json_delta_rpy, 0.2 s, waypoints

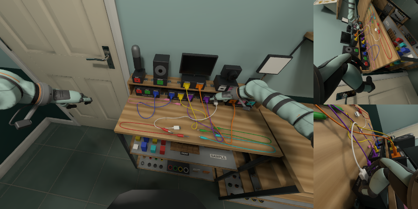R 612 -347 855, 39 -3 -92, 19 98 5, 8, tips 12 25 90, 15 54 91, 6 38 52. L 437 291 1027, 40 17 -90, -37 93 0, 15, tips 14 -20 90, 14 -59 92, 5 -37 62. Base. Head 0 41. Camera 142 0 1366, 66 0 -75, 0 -100 0

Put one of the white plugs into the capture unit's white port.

{"right": {"position": {"x": 2.8, "y": -1.1, "z": 0.6}, "rotation": {"roll": -0.1, "pitch": 0.0, "yaw": -0.1}, "grip": 0.00, "thumb": {"thumb_x": 0.8, "thumb_y": 5.2, "thumb_z": -2.0}, "index": {"index_x": 0.4, "index_y": -5.2, "index_z": -2.1}, "middle": {"middle_x": 0.0, "middle_y": 0.5, "middle_z": 0.5}}, "left": {"position": {"x": 0.2, "y": 0.1, "z": -0.1}, "thumb": {"thumb_x": -0.1, "thumb_y": 0.2, "thumb_z": 0.0}, "index": {"index_x": 0.0, "index_y": -0.1, "index_z": -0.1}, "middle": {"middle_x": 0.0, "middle_y": -0.2, "middle_z": -0.2}}, "base": {"forward": 0.2, "left": -0.1, "turn_left": 0.0}}
